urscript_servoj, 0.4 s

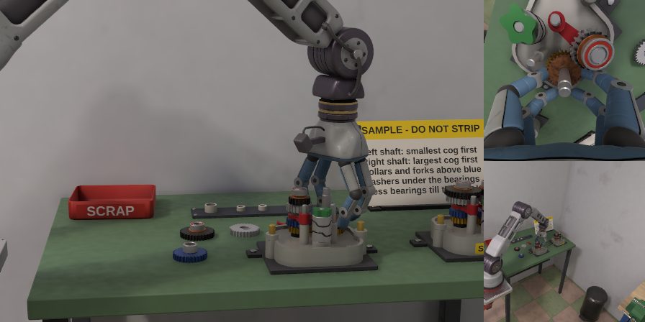R joints -18 42 87 1 50 -110, 893 195 60, -1 1 -100, -61 79 1, 44, tips 18 -29 147, 18 31 147, -18 18 144, -18 -18 144. Torso joints 375. Camera 581 -983 406, 14 97 -21, 99 -14 0
servoj([-0.3117, 0.7398, 1.5244, 0.0097, 0.8809, -1.9204])
rq_move(167)
set_thumb([0.018, -0.029, 0.147])
set_index([0.018, 0.031, 0.147])
set_middle([-0.018, 0.018, 0.144])
set_ring([-0.018, -0.018, 0.144])
set_torso([0.375])

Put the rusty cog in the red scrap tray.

servoj([-0.3116, 0.7019, 1.5077, 0.0093, 0.9355, -1.9197])
rq_move(199)
set_thumb([0.018, -0.011, 0.142])
set_index([0.018, 0.006, 0.140])
set_middle([-0.018, 0.007, 0.141])
set_ring([-0.018, -0.007, 0.141])
